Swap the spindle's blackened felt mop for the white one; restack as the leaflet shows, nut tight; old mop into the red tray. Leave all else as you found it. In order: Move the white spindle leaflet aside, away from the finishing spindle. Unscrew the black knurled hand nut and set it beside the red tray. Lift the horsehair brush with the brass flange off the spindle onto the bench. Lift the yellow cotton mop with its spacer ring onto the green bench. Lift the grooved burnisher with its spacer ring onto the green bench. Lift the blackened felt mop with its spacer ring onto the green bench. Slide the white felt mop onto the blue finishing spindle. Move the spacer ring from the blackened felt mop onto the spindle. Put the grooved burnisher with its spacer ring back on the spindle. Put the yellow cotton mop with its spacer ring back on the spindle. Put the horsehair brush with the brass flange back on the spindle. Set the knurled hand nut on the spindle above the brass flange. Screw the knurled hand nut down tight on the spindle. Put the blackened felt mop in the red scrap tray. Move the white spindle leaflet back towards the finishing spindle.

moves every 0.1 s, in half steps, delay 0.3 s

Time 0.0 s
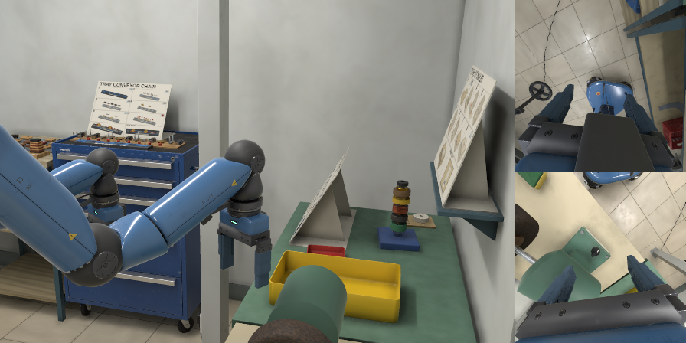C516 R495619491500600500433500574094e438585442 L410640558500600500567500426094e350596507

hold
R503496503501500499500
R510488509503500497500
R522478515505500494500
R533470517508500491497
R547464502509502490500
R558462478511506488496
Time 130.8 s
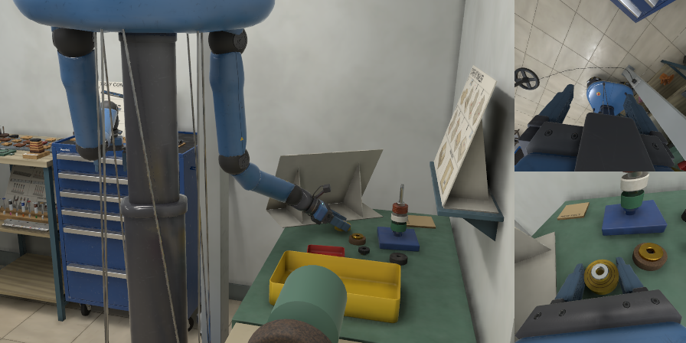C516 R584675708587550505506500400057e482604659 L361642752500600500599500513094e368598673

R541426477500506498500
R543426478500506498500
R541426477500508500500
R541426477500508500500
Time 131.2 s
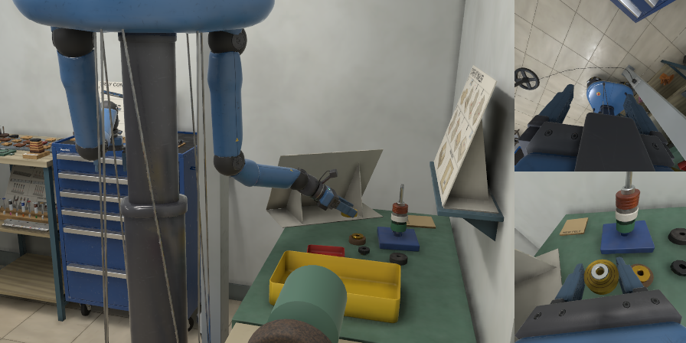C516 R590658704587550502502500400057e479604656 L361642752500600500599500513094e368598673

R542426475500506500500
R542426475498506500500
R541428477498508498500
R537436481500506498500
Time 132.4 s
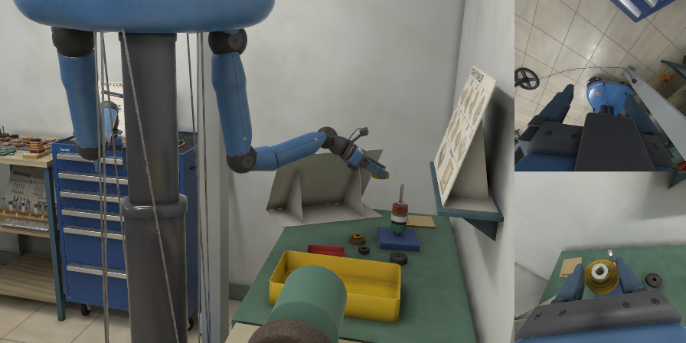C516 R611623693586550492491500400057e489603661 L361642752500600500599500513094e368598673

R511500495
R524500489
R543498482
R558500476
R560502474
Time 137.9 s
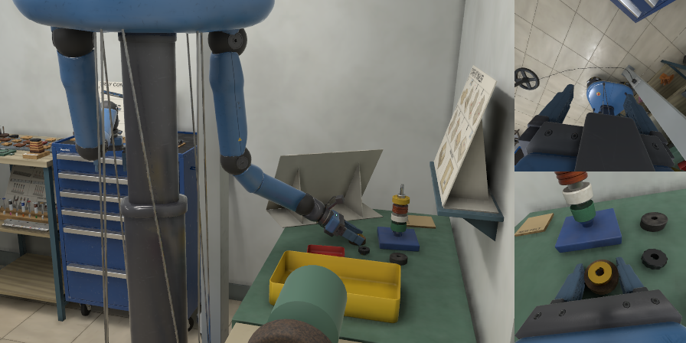C516 R593680684587549491490500401057e484604659 L361642752500600500599500513094e368598673

hold
R500490500
R500478500
R504460501
R508442499
R514426500
R518418500
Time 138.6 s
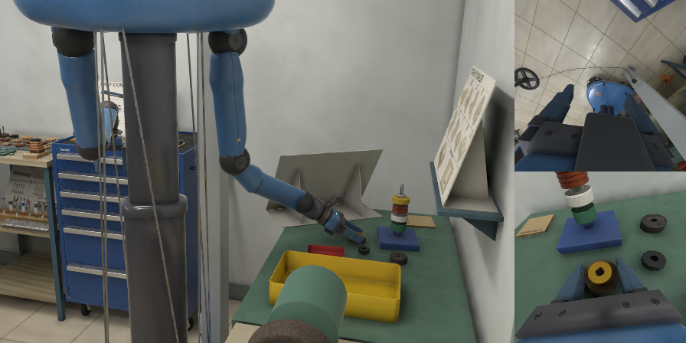C516 R593677684586550491490500400057e482604657 L361642752500600500599500513094e368598673

R526412502
R528414502
R530414504
R530414504
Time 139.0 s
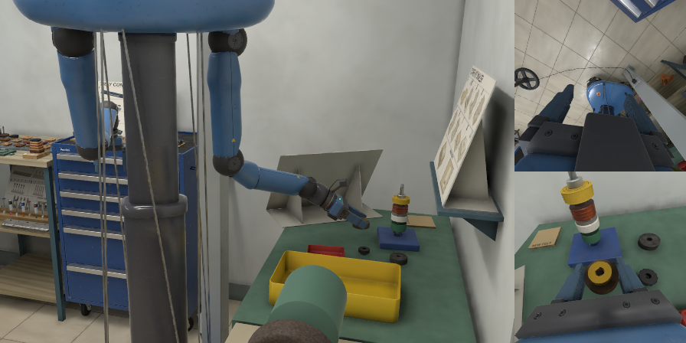C516 R595663684586550491490500401057e478604655 L361642752500600500599500513094e368598673

R530412502
R530414502500498500500
R526424502
R522436501
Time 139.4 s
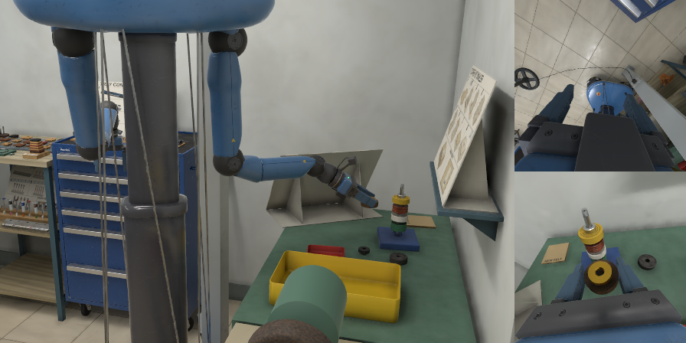C516 R603641685586550491490500401057e480604656 L361642752500600500599500513094e368598673

R516454500
R510470501
R504486501
hold
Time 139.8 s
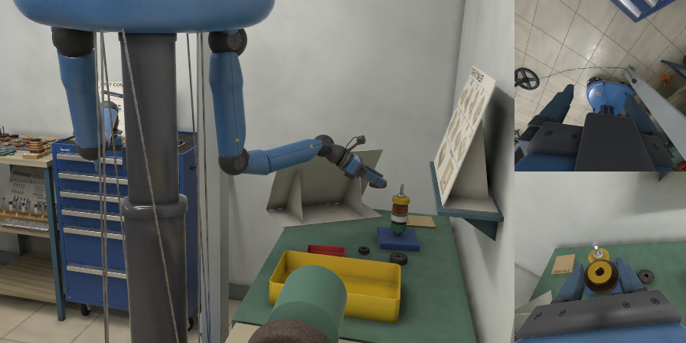C516 R608626685586550492491500400057e485604658 L361642752500600500599500513094e368598673

hold
R512500500
R528500500
R549500499
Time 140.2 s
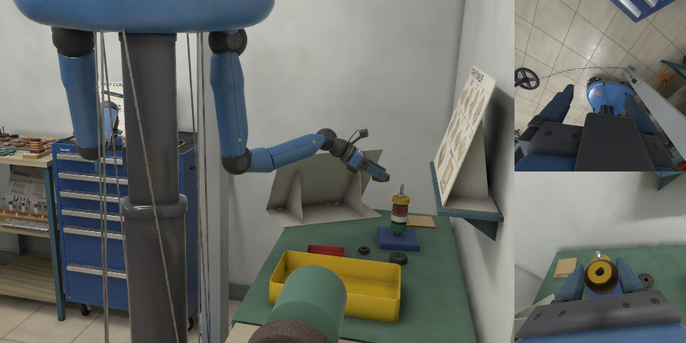C516 R609623685586550492491500400057e485604658 L361642752500600500599500513094e368598673

R563500499
R565502499
R557504500
R536508499
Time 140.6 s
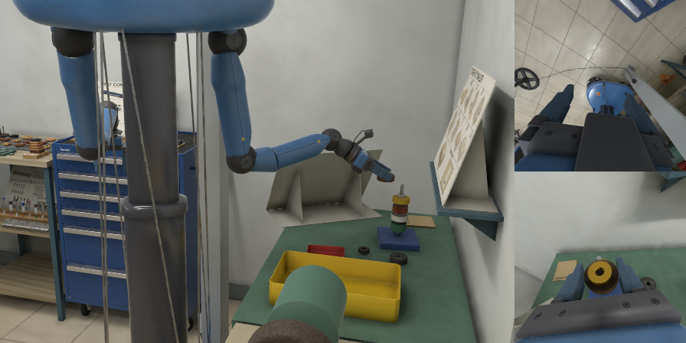C516 R615623685586550492491500400057e490603660 L361642752500600500599500513094e368598673

R514512498
R502520498
R500526500
R500536500
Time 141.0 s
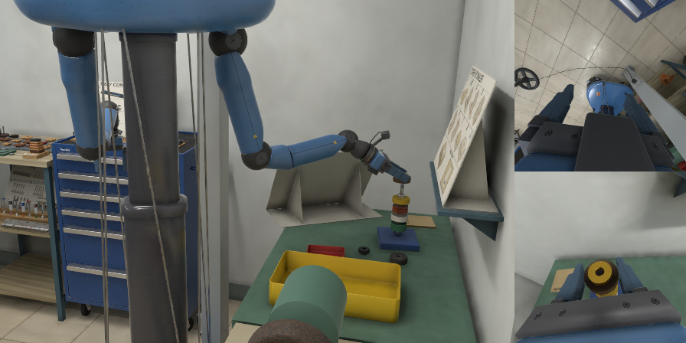C516 R627625685586550492491500400057e501601663 L361642752500600500599500513094e368598673

R500542500
R500532500
R500518500500500500514
R498506500
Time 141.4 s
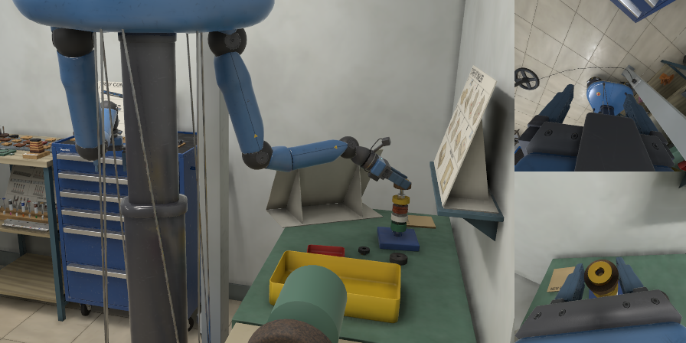C516 R628631685586550492491500400057e501601663 L361642752500600500599500513094e368598673

hold
hold
hold
hold
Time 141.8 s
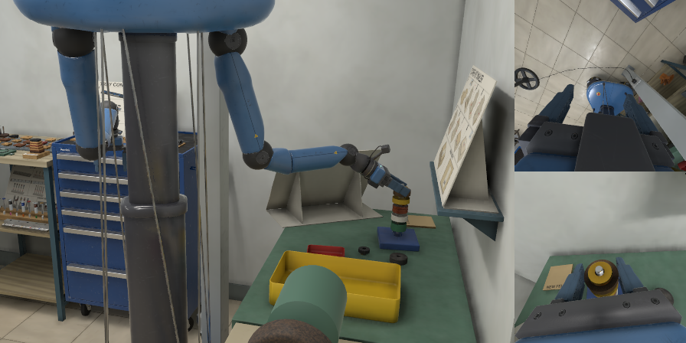C516 R627636685586550492491500400058e501601663 L361642752500600500599500513094e368598673

hold
hold
R486498500
R469496502
R449500501501500504500
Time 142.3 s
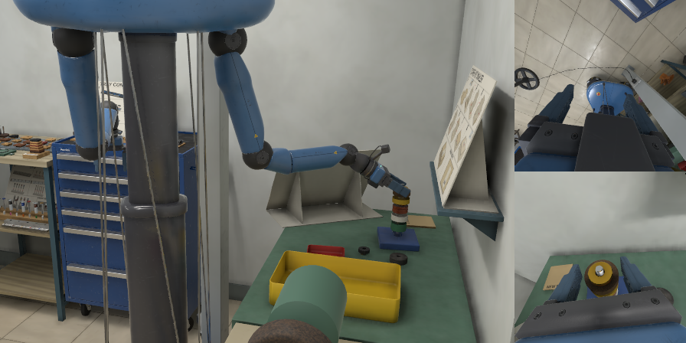C516 R628636685586550492491500400071e501601663 L361642752500600500599500513094e368598673

R434506495504500513496
R432530481508500527500
R438556465510502542491
R446578454513502554500
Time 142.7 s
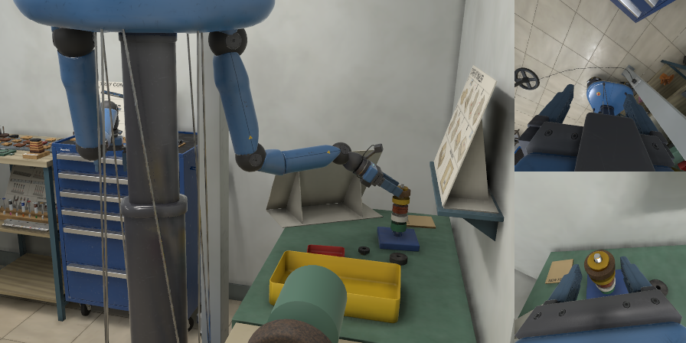C516 R617636685584554493491501400071e493603661 L361642752500600500599500513094e368598673

R451588447514504562496
R451590445511506566500
R449586445509506568495
R451580447505506565500
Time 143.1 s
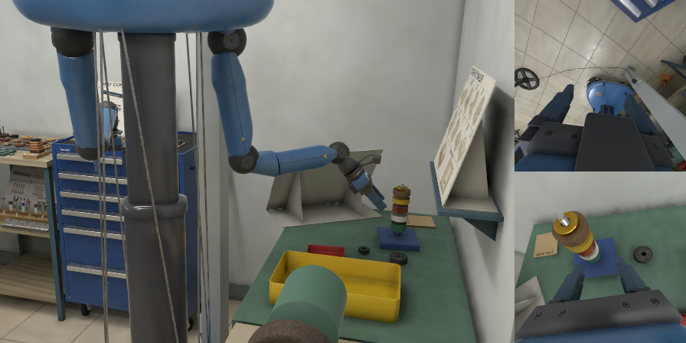C516 R604652676558582498487507401058e493603659 L361642752500600500599500513094e368598673

R454570449502506557500
R463550461500504542500
R477530475498502528500
R489512488498502514500
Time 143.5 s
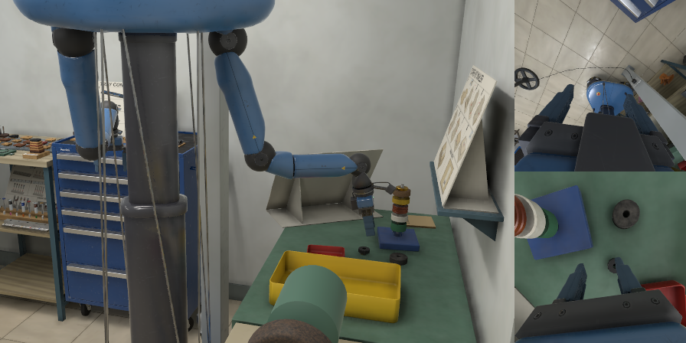C516 R594670664513599501480504402053e507599658 L361642752500600500599500513094e368598673

hold
hold
hold
R498508500
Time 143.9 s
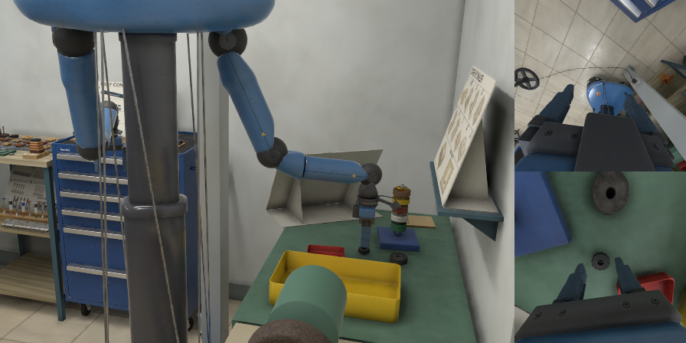C516 R591674661500600501479501402053e512597657 L361642751500600500599500513094e368598673

R500518500
R500530500
R500536500
R498532500
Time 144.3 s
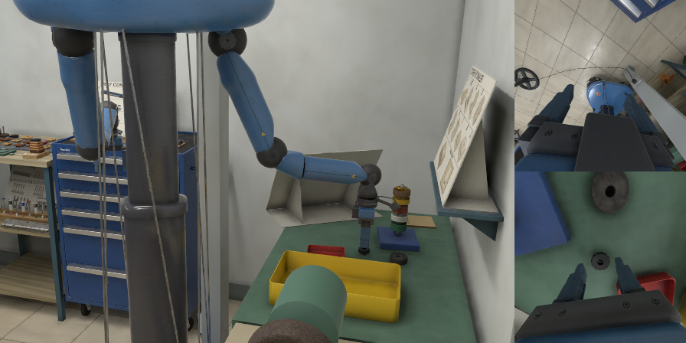C516 R590675661500600500479500402053e512597657 L361642752500600500599500513094e368598673

R500520500
R500510500
hold
hold
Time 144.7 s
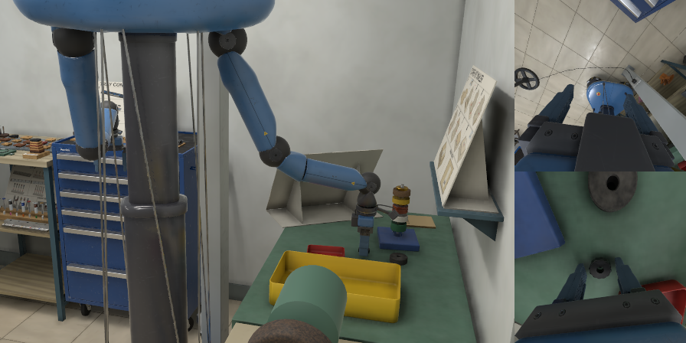C516 R590682661500600500479500402053e514597657 L361642752500600500599500513094e368598673

R500500500500500500475
hold
hold
hold
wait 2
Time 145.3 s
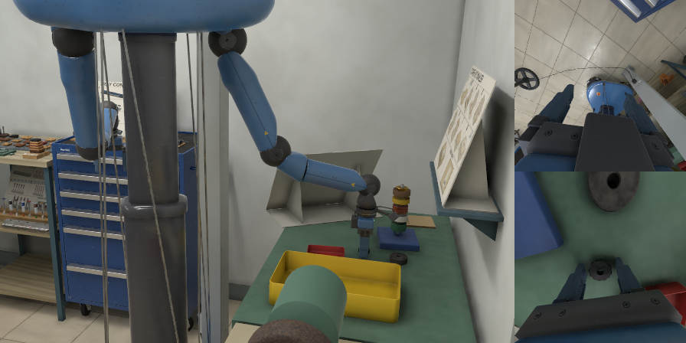C516 R590683661500600500479500402053e515596657 L361642752500600500599500513094e368598673

hold
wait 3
R500486500
R500470500
R505448505500498500500
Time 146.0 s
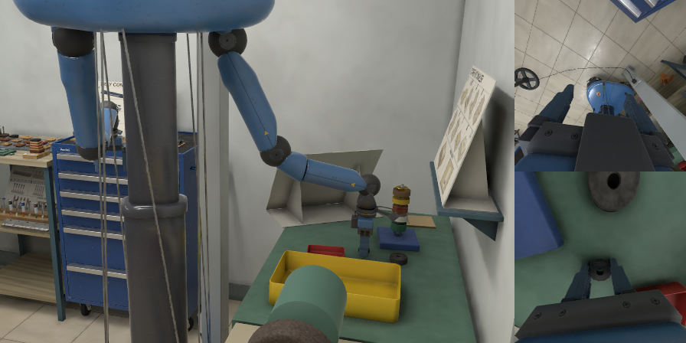C516 R590683661500600500479500402037e515596657 L361642752500600500599500513094e368598673

R516428512
R529414522500496502500
R538410529500494502500
R544408534500492500500
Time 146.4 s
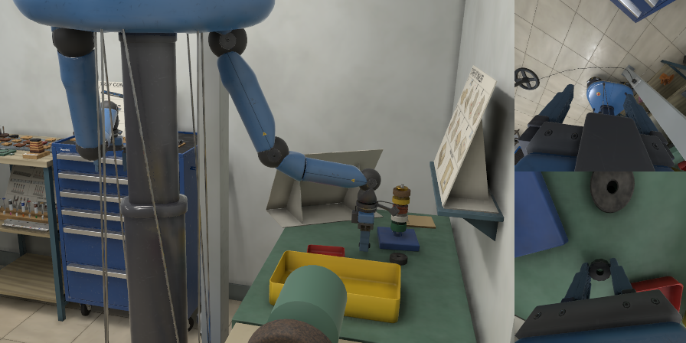C516 R591674662501600500479500402037e513597657 L361642752500600500599500513094e368598673

R545408537500494500500
R545408537500494502500
R546408535502492500500
R544410534502492500500
